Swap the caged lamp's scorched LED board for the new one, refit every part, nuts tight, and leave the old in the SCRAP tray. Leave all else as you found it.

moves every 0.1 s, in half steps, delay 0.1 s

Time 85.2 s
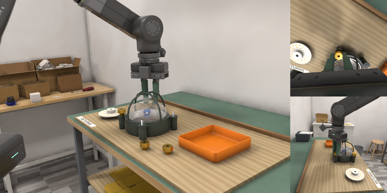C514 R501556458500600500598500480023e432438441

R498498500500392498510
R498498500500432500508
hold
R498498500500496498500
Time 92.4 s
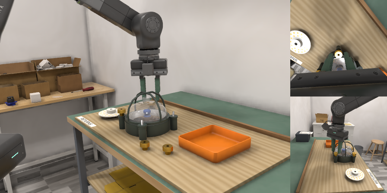C514 R501553458500600500593500464031e430437441

R496496499500616500500
R498498500502618500500
R498498498502618500500
R498498498500616500500
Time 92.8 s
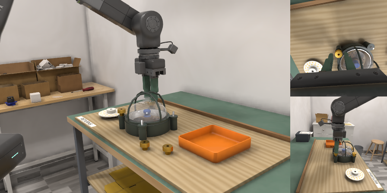C514 R501552458500600500531500405031e430437441

R496498499500616500500
R496498499500616500500
R498498498500616500500
R500498498500618500500
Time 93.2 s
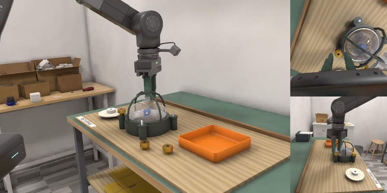C514 R501552458500600500447500415031e430437441

R498498500500618500500
R496498499500616498500
R498498500500616498500
R498502498500616500500
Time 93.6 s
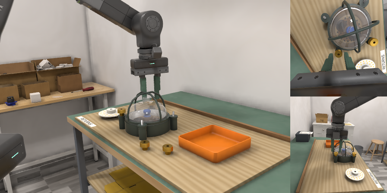C514 R501552458500600500401500487031e430437441

R498508498500616500500
R498512498500618498500
R498512500500610498469
R498508500502568500500
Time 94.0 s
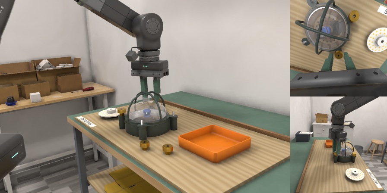C514 R501555458500600500426500567031e431438441

hold
hold
hold
hold
R498498498500492500500
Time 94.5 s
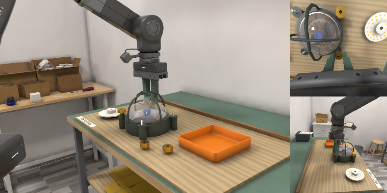C514 R501555458500600500433500574023e432438441

R498498498500452500500
R498498498500408498500
R498498498500388498500
R498498498498384500500
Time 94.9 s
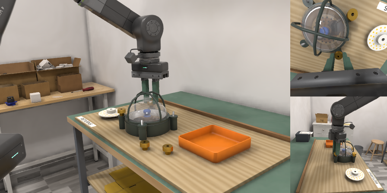C514 R501555458500600501407500536023e431438441

R498498498498382500500
R498498498500382500500
R498498498500384500500
R498498498500384500500
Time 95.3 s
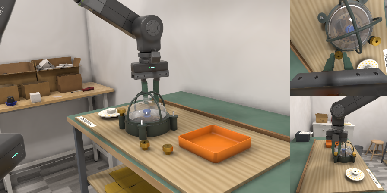C514 R501555458500600500413500451023e431438441

R498498498500384500500
R498498498500382500500
R498498498500382500500
R498498498500384500500
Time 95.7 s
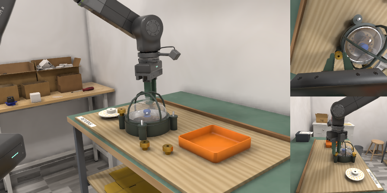C514 R501555458500600500483500402023e431438441

R498498498500384500500
R498498498500382500500
R498498498500382500500
R498498498500382500500
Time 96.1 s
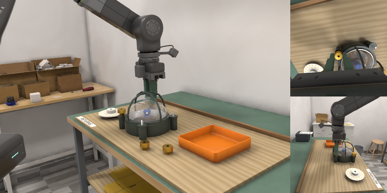C514 R501555458500600500556500417023e431438441

R498498498500384500500
R498498500500384500500
R498498500500382500500
R498498500500390500510
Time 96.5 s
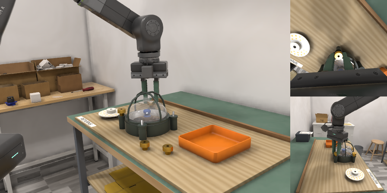C514 R501555458500600500600500502023e431438441

R498498498500432500508
hold
hold
R498498500500500500500
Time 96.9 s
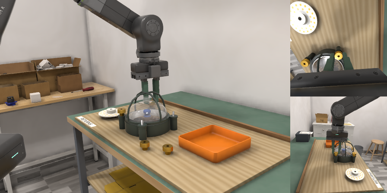C514 R501555458500600500591500542033e431438441

hold
hold
hold
R498490498500550500500
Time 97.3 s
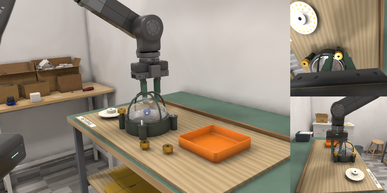C514 R501555458500600500591500542031e431438441

R498484498500598500500
R498484498500614500500
R498488498500616500500
R498492498500618500500
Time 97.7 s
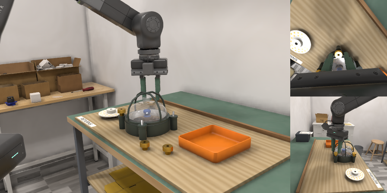C514 R501552458500600500593500464031e430437441

R496496499500618500500
R496498499500616500500
R498498500500616500500
R498498498500616498500
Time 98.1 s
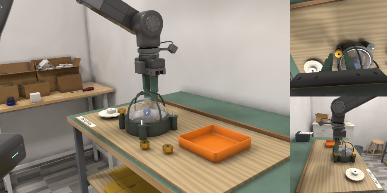C514 R501552458500600500532500405031e430437441

R498500498500618498500
R496498497500618500500
R498498498502616500500
R498498500502616500500
